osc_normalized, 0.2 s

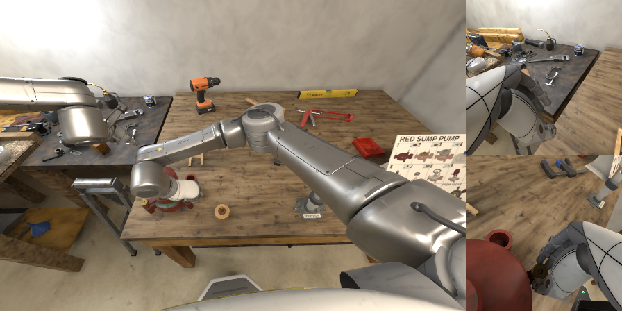R 461 124 92, 13 23 -96, 14 -97 -21, 24, tips 15 28 134, 26 69 135, 7 68 135, -11 47 60. L 625 298 261, 32 -28 -91, -67 -74 0, 31, tips 15 -27 134, 25 -75 135, 7 -74 135, -11 -44 71. Base. Camera 133 -8 689, 65 -9 -76, -14 -99 0

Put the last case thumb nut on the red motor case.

[0.000, 0.000, 0.000, 0.000, 0.000, 0.000, 0.47, -0.001, -0.018, 0.003, 0.000, 0.019, 0.000, 0.000, 0.019, 0.000, 0.000, 0.000, 0.000, 0.000, 0.000, 0.000, 0.000, 0.000, 0.000, 0.40, 0.000, 0.000, 0.000, 0.000, 0.000, 0.000, 0.000, 0.000, 0.000, 0.000, 0.000, 0.000, 0.000, 0.000, 0.000]
